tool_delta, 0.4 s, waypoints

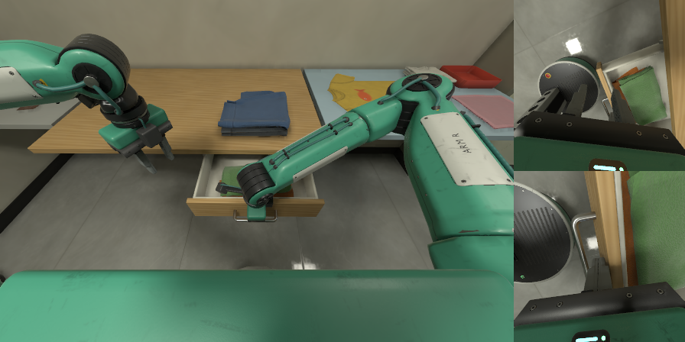R -1 516 247, 0 99 17, 0 -17 99, 0. L -236 314 277, 0 100 -1, 53 1 85, 42. Base. Head 0 52. Camera 1245, 0 79 62, 100 0 0

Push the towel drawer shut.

R501555511483500499505 L501500501 B500499500
